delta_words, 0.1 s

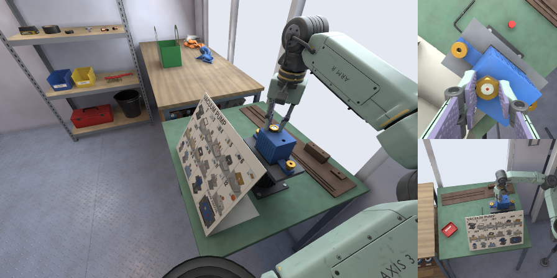R 208 328 432, 0 100 0, 86 0 -50, 27. Base. Head 0 42. Camera 585, 0 67 74, 100 0 0

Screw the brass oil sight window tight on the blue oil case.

R right 0 cw 29 close 27 B500500500
